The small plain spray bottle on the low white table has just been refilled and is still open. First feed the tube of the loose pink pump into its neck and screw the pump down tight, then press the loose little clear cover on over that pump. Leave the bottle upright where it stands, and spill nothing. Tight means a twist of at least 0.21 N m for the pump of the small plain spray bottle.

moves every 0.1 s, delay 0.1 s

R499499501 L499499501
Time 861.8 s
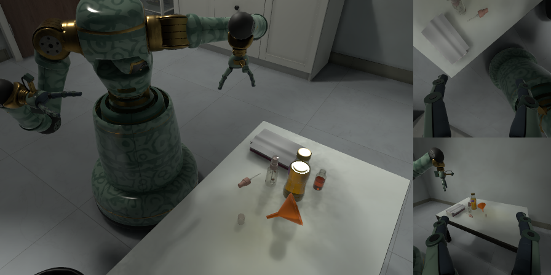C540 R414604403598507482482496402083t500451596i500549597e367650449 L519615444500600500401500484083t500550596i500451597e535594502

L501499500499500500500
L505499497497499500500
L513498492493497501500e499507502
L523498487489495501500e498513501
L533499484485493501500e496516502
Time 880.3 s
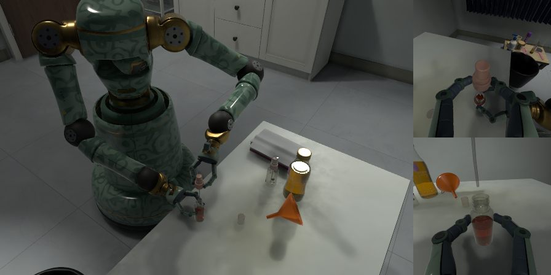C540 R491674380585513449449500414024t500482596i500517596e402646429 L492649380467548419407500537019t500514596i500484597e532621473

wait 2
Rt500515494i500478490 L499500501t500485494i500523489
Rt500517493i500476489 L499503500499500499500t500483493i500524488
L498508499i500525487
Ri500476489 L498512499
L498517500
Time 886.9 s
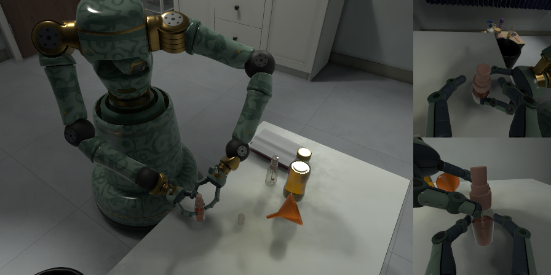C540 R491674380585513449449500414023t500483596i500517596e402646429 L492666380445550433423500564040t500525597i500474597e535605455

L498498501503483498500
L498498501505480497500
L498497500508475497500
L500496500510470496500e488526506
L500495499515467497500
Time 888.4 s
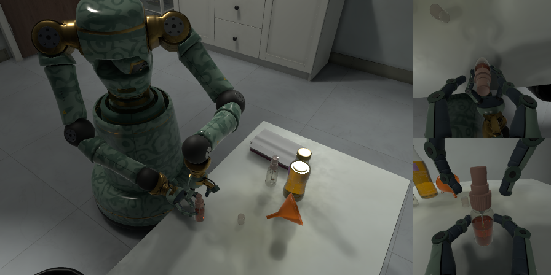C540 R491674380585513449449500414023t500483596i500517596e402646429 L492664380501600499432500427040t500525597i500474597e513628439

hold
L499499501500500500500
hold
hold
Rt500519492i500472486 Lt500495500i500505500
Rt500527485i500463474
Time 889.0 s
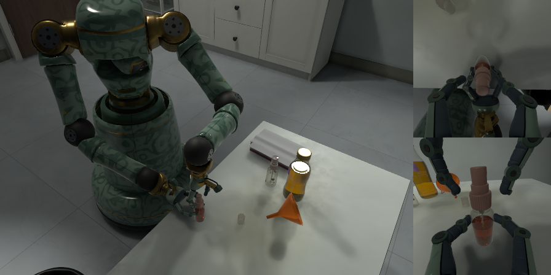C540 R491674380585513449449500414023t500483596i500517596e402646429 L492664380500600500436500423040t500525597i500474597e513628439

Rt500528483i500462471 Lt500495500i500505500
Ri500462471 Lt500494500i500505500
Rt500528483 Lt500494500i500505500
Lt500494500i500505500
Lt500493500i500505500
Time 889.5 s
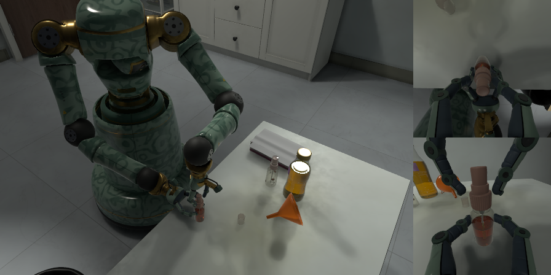C540 R491674380585513449449500414022t500484595i500517596e402646429 L492664380500600500436500423024t500516597i500482597e513628439

Lt500499499i500505500
Li500505500
Lt500493497i500506498
L500500501500501500500t500488496i500510496
L500501500500508500500i500510496
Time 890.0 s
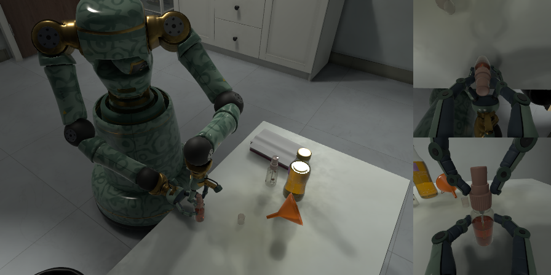C540 R491674380585513449449500414022t500484595i500517596e402646429 L492664380500600500436500423017t500514596i500487597e513628439

L499502500500518500500t500491497
L499504501500532500500t500491497i500510496
L499505501500544500500t500490497i500512496e506493498
L499506501500550499500t500489496i500514495e506491497
L499506501500552500500t500492498i500510498
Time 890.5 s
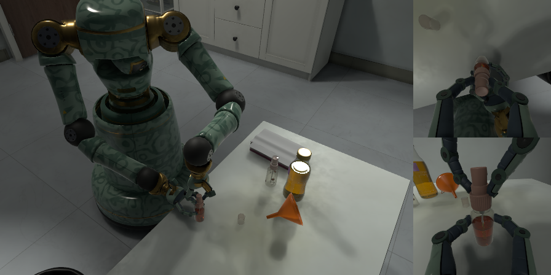C540 R491674380585513449449500414022t500484595i500517596e402646429 L492664379500600499406500467015t500512596i500486596e516625438

L500506502501552500500
L500506502501552500500
L500506501500552500500
L500506502500552500500
L500506502501552499500
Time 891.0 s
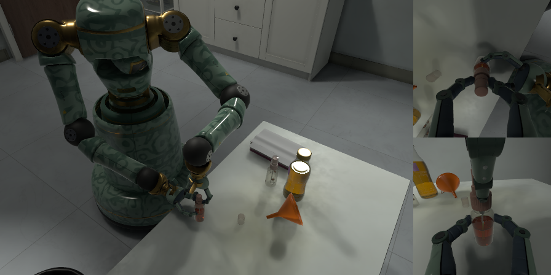C540 R491674380585513449449500414022t500484595i500517596e402646429 L492664379500600499413500550015t500512596i500486596e518622437

L500506501501551499500
L500506501501551500500e503493497
L500506501500552500500e504493498
L500506502500552500500e502495498
L500507501501552500500
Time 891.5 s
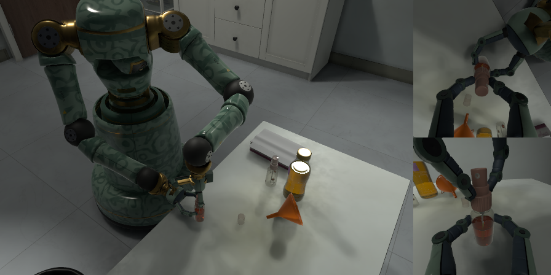C540 R491674380585513449449500414022t500484595i500517596e402646429 L492664380500600499500501600015t500512596i500487596e520617436

L500507501501552500500
L500506501500552500500
L500506501500552500500
L500507501500552500500
L500507501500552500500
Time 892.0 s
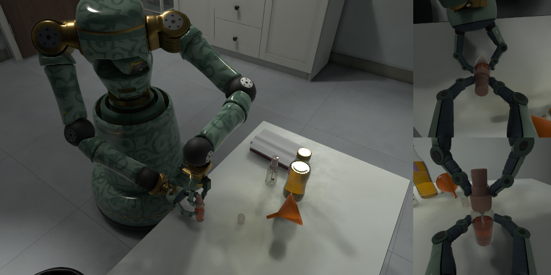C540 R491674380585513449449500414022t500484595i500517596e402646429 L492664380500600500582500558015t500512596i500487596e521614435

L500507501500552499500
L500507501501552499500e500495496
L499507501501552500500
L499507501500551500500
L500507501500551500500
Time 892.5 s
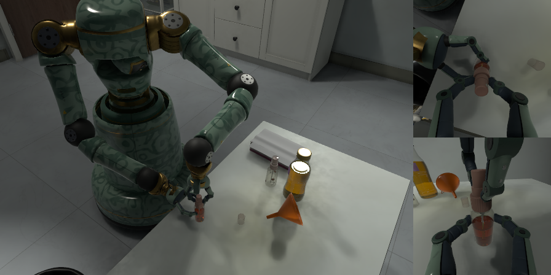C540 R491674380585513449449500414022t500484595i500517596e402646429 L492664379500600500594500467015t500512596i500486596e522611434

L500507501501549499500
L499506501501546499500
L499506502500538500500
L499506502500530500500
L499506502500527500500
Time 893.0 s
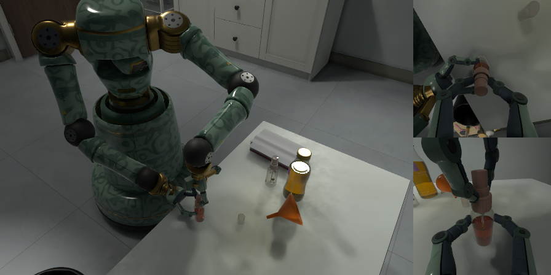C540 R491674380585513449449500414022t500484595i500517596e402646429 L492664379500600499542499409015t500511596i500486596e522610434

L499506502501526500500
L500506502501525500500
L500506502500525499500e499498498
L499507502500525499500t500492497i500512496e499498498
L499507501500525500500t500491497i500513496
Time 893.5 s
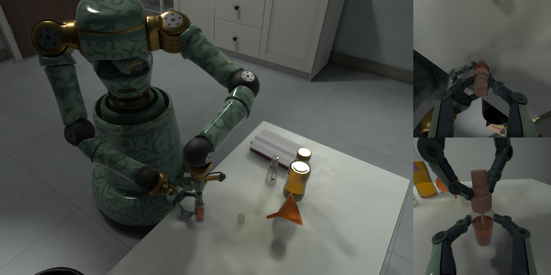C540 R491674380585513449449500414022t500484595i500517596e402646429 L492664379500600499502499400014t500511596i500487595e522609434

L499507501501521500500t500491497i500515496
L499507502501516500500t500490497i500516495
L500507502500509500500t500490496i500518494
L500507502t500489495i500520492
R499500501500500501500 Lt500488494i500521491
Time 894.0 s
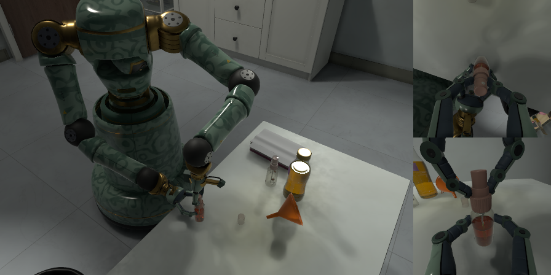C540 R491674380585513449448500414022t500484595i500517596e402646429 L492664379500600499470499405012t500509595i500486595e522608433

Lt500486494i500523490
hold
Lt500484492i500525488
Li500526487
Lt500483491i500528486e497508501
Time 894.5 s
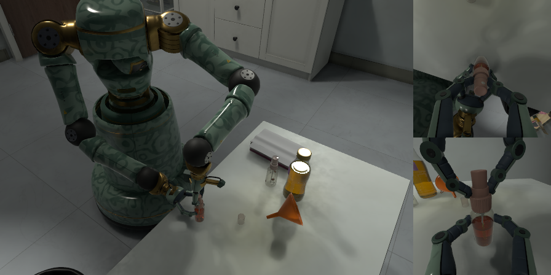C540 R491674380585514449448500414022t500484595i500517596e402646430 L492664379500600499470499405012t500509595i500486595e522608433

Lt500482490i500529484e496515504
Lt500481489i500530483e495518505
Lt500480489i500531482e495519505
L500508502t500479488i500532480
L500509503
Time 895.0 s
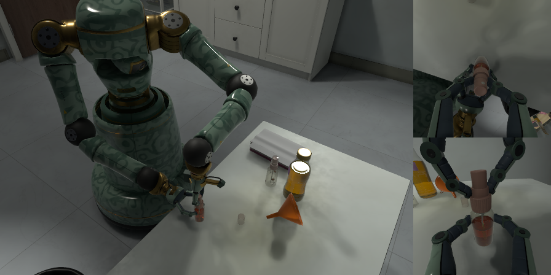C540 R491674380585514449448500414022t500484595i500517596e402646430 L492664379500600499470500405012t500509595i500486595e521614435

L500510503500503500500t500478486i500534478
L500510503501506500500t500477485i500534476
L500511503501509500500t500476484i500535475
L498511503500513500500i500536474e500497498
L497511503500515500500t500475483i500537472e504475490
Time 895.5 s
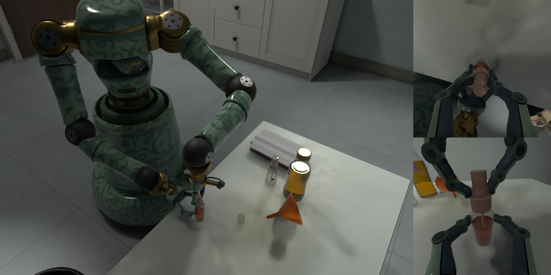C540 R491674380585514449448500414022t500484595i500517596e402646430 L492664379500600500461500408012t500509594i500486595e521613434

L495511503500513501500e502456482
L501511504500508500500e498453481
L503510504500505499500e496466488
Ri500463473 L503509505499504499500e496484493
hold
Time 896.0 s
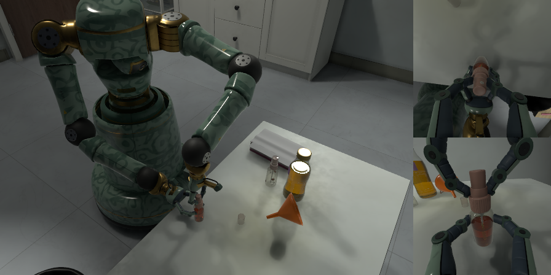C540 R491674380585514448448500415022t500483596i500515595e402646430 L491664379501600499447500415012t500508594i500485595e521592427

Ri500464475
hold
hold
L501504503501498500500t500485492i500525488
L501500502502495501500t500499500i500503500
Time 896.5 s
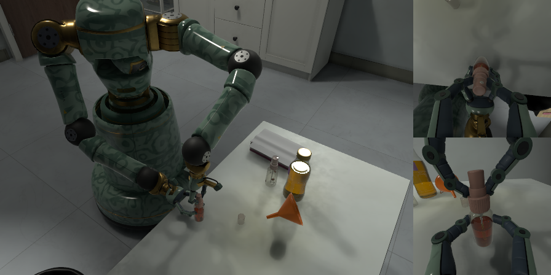C540 R491674380585514448448500415022t500482596i500515595e402646430 L492664380501600498446499416012t500508594i500485595e521592427

L501499501501493501500t500502500i500498500
L500500502500492500500t500504500i500496500
L499500502500486500500t500503500i500494500
L499499501500477500500i500497500
L499498501500466500500t500501500e499499499
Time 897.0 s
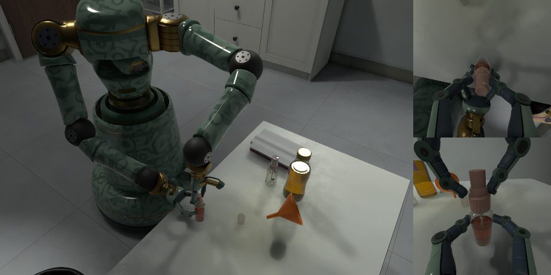C540 R491674380585514449448500414022t500483596i500516595e402646430 L492664380500600500465500406021t500514595i500482595e522592428

L500498501500457500500
Rt500530482 L499499500500453500500t500500499
L499499500500452500500e498500498
L499500500500452500500
L500500500500454500500
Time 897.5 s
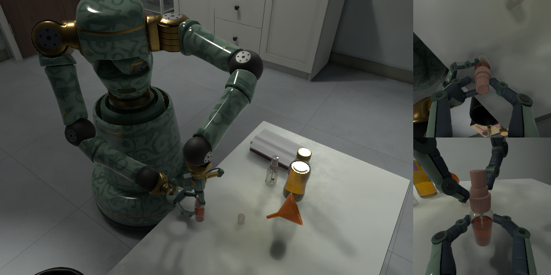C540 R491674380585514449448500414022t500483596i500516595e402646430 L492664380500600500544500410022t500515594i500481595e522592428

L500501501500462500500t500503501
L499501501500472500500t500505502i500499501
L499500501500485499500t500505502i500498501
L500499500500495499500t500504501i500498501
hold
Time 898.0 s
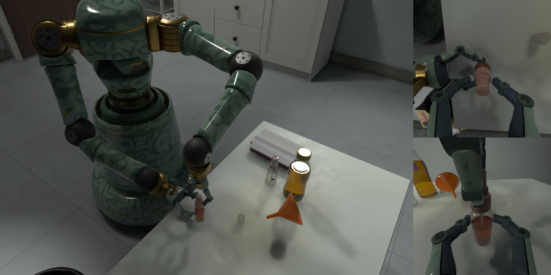C540 R491674380585514449448500414022t500483596i500516595e402646430 L492664380500600500583500444028t500519596i500480596e522592428

hold
Lt500501500
hold
Li500499500
hold
L499499501
hold
Lt500496500i500505500
hold
Lt500496500
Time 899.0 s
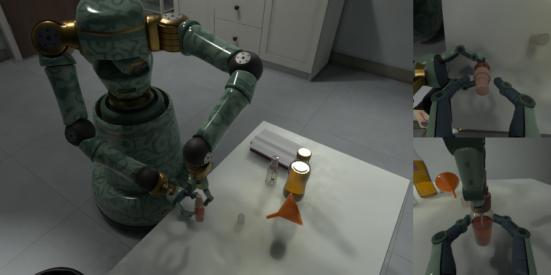C540 R491674380585514449448500414022t500483596i500516595e402646430 L492664380500600500583500444026t500518596i500482596e522592428

Lt500496500i500504500
Lt500496500i500504500
Lt500496500i500504500
Lt500498500i500505500
Lt500494498i500511496
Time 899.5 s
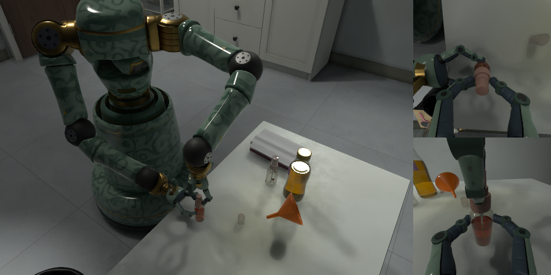C540 R491674380585514449448500414022t500483596i500516595e402646430 L492664380500600500583500444018t500515596i500485597e522592428

L499500501
L499502501t500492497i500510496
L500504501i500510497
L500506501t500492497i500511496
L500507501t500491497i500513496
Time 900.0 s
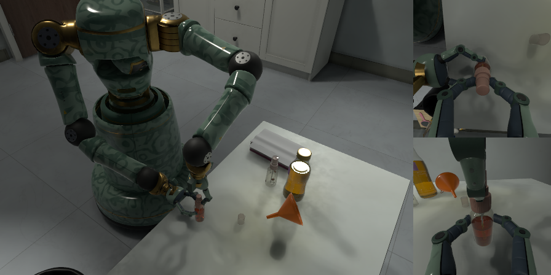C540 R491674380585514449448500414022t500483596i500516595e402646430 L492664380500600500583500444014t500513595i500488595e521593428

L500509501500500500500t500490497i500514495
L500509501500503500500t500489496i500516494e496502496
L500509501500509500500i500517494
L500509501500515500500t500489496i500519493
L500509501501521500500t500488496i500520492
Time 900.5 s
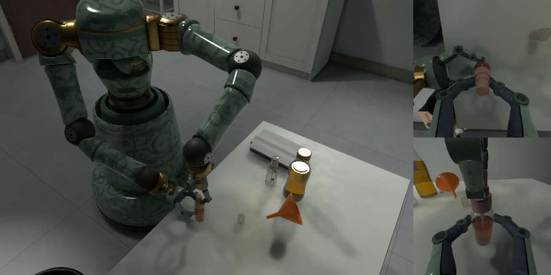C540 R491674380585514449448500414022t500484596i500517596e402646429 L492664379500600499576500435012t500511594i500488594e521592427

L500509502501524499500t500487495i500522491
L500509502500526499500t500487494i500524489
L500509503500526499500t500486494i500525488
L501509503501526499500t500485493i500527486
L501509503501526499500
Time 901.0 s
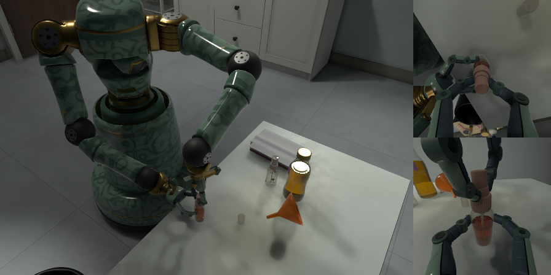C540 R491674380585514449448500415022t500483596i500516596e402646430 L491664379500600499540499408013t500510594i500487595e521593427

L501509503501526500500t500483492i500529484e497502497
L502509502500523500500t500483491i500530483
L502509502500518499500t500482491i500531482
L502509502500512499500t500481490i500532480
L502509502500507499500
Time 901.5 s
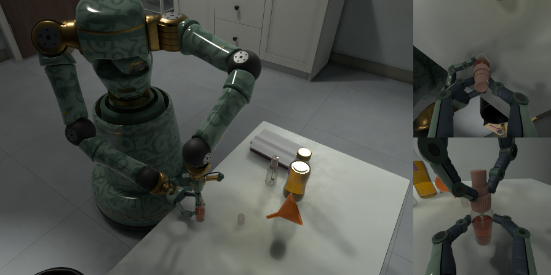C540 R491674380585514448448500415022t500483596i500516595e403646430 L491664379499600499506500400011t500509594i500487595e521592427

Lt500480489i500534478
Lt500479487i500534476
Li500535475
Lt500478486i500536474
Lt500477485i500536472
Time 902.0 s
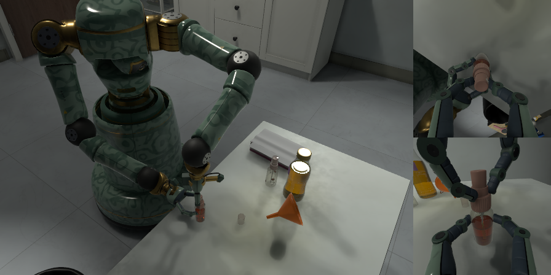C540 R491674380585514448448500415022t500483596i500516595e403646430 L491664379500600499504499400011t500509594i500487595e521592427

L503506502t500480487i500534476
L503501503t500491496i500521491
L502499502t500506502i500501501
Rt500530481i500464476 L502499502t500512503i500492502
L501499501500496499500t500513502i500489502
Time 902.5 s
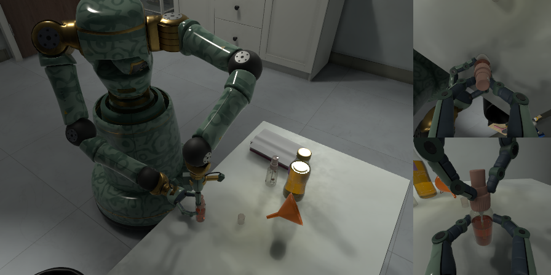C540 R491674380585514449448500414022t500483596i500516596e403646430 L492664379500600500504500400016t500514595i500487595e521592427

L500499501500489500500t500510501i500489501
Ri500462473 L499499501500481500500t500503500i500496500
L499500501500474500500t500499500
L499500501500473500500i500501500
L500500501500477500500e498499498
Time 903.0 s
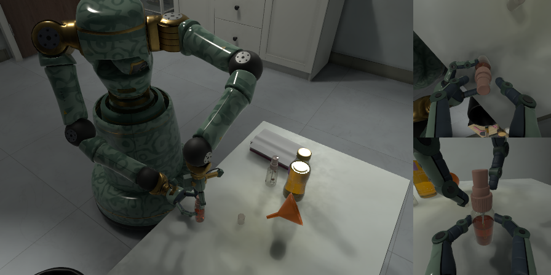C540 R491674380585514449448500414022t500484595i500517596e402646430 L492664380500600500540500408033t500522596i500478597e522592428

L500500501500485500500
L499499501500493500500
Rt500527483i500461472
hold
hold
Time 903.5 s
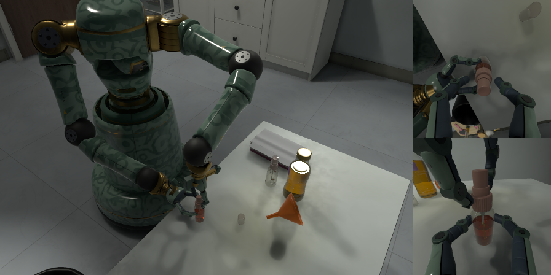C540 R491674380585514449448500414022t500484595i500517596e402646430 L492664380500600500552500415032t500521596i500479597e521591427

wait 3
L499500500
hold
L500500501
hold
hold
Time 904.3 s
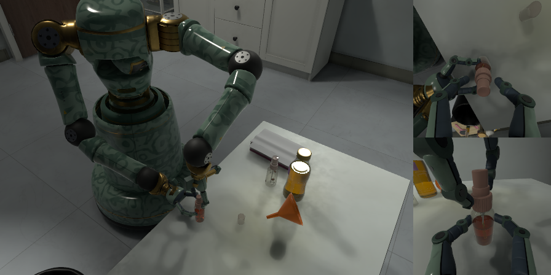C540 R491674380585514449448500414022t500484595i500517596e402646430 L492665380500600500552500415032t500521596i500479597e521592427

Lt500495500i500505500
hold
Lt500495500i500505500
Lt500495500i500505500
Lt500500499i500505500
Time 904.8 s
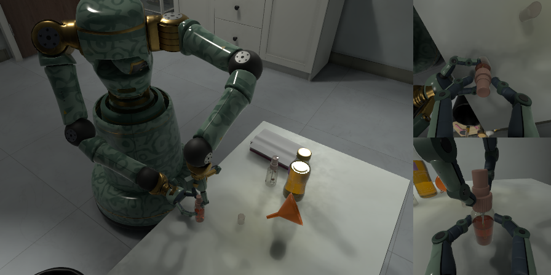C540 R491674380585514449448500414022t500484595i500517596e402646430 L492665380500600500552500415022t500517597i500484597e521592427

Lt500501500i500505500
Lt500493498i500507498
Lt500480492i500522488
Lt500472484i500533475
Lt500473484i500533474
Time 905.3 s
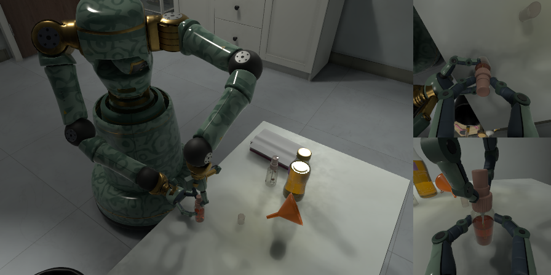C540 R491674380585514449448500414022t500484595i500517596e402646430 L492664380500600500552500415012t500512595i500489596e521592427

Li500533473
Ri500461471 L500503501t500475484i500534472
L500506501t500474483i500535470
L500509502i500535471
L500513502
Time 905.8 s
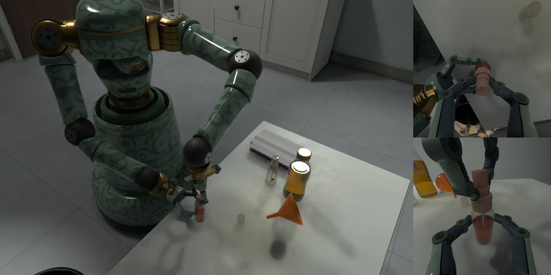C540 R491674380585514449448500414022t500484595i500517596e402646430 L492664380500600500552500415012t500512595i500489595e521592427

L501515502500501499500
L501516503500503499500
R500499500 L500500500500499500500
L500500500500499500500t500476484i500536473
R499499501
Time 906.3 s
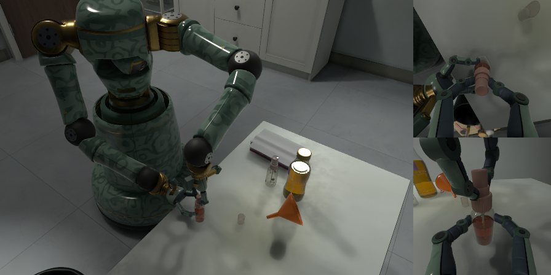C540 R491674380585514449448500414022t500484595i500517596e402646430 L492664379500600500552500414012t500510594i500487595e521592427

hold
hold
L500503501
L500505501
L500507502
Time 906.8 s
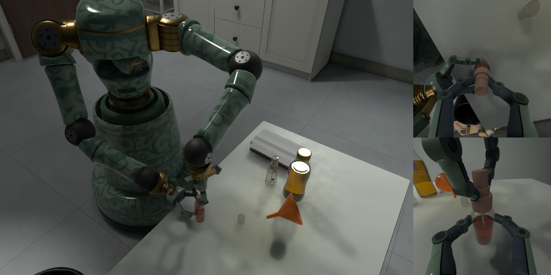C540 R491674380585514449448500414022t500485595i500518596e402646430 L492664379499600500551500414012t500510594i500487595e521592428

L500510502
L500511502500505499500
L500512503500510499500
Rt500527484 L500513503500516500500
L501512503500522500500
